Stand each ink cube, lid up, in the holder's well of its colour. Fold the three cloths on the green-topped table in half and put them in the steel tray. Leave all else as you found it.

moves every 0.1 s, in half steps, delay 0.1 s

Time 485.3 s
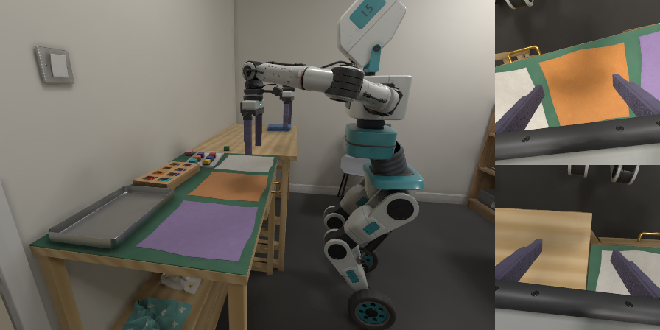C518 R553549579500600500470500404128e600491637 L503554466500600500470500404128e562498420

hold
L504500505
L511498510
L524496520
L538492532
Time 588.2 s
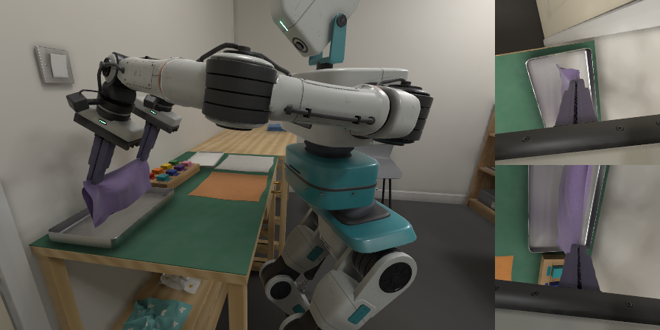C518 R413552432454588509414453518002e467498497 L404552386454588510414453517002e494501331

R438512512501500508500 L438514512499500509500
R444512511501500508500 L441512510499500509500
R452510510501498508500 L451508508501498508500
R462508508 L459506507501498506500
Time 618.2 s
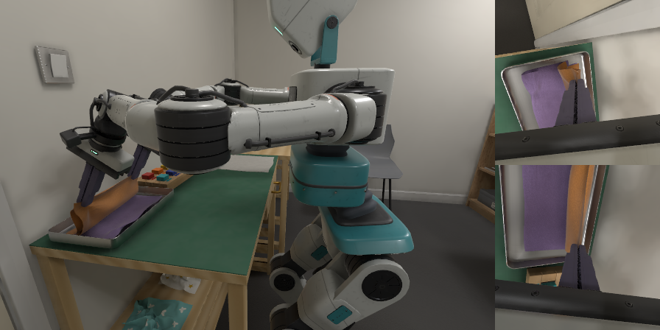C518 R406568433450586511416449517002e481505488 L396568387450586510416449517002e480513325

R523522497498500496500 L524522494e506498489
R523522497 L522522495500500496500
R523522497501500497500 L523520497
R523522497500500496500 L523522497498500496500
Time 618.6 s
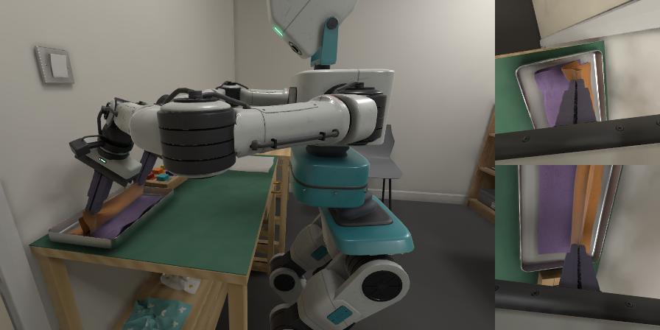C518 R411573432452587510415451517002e481507490 L401572386452587510414451517002e482513322

R524524494499500494500 L522524495498500496500
R522524495 L522524495499500494500
R522524495498500496500 L522524495
R521522498498500494500 L522524495498500496500
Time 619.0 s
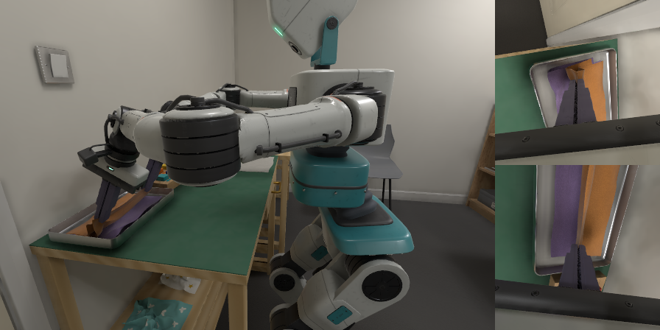C518 R416578431455589510413454517002e481509490 L406578385455589509413454517002e483515320

R521522498499500494500 L522524495498500494500
R520522496500500496500 L520522496
R515518496 L515516496498500496500
R510510498499500498500 L510510498
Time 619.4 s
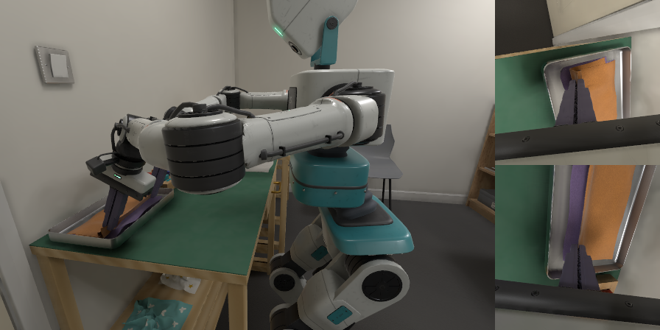C518 R420583430458590509411457518002e481511491 L411583384458590508412457518002e484517319

R506504499 L504506500
hold
R500500500
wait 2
R500500500500500500518 L500500500500500500518
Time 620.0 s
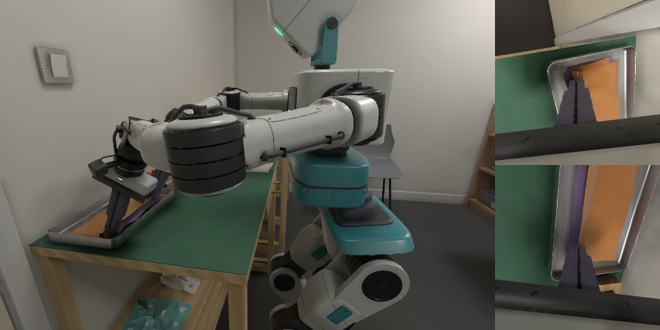C518 R421584430459591509411458518002e481512491 L411584384458591508411458518002e485517318

hold
hold
hold
hold
hold
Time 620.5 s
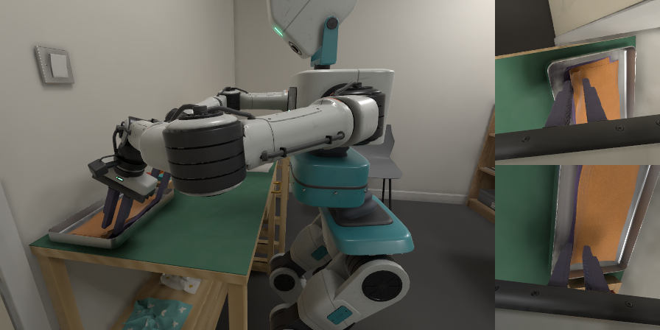C518 R421584430459591509411458518020e481512491 L411584384458591508411458518020e485517318

L500498500
R502496499 L502496499
R504492498 L504492498
R506486499 L506486499
R508480499500500500504 L508480499500500500504
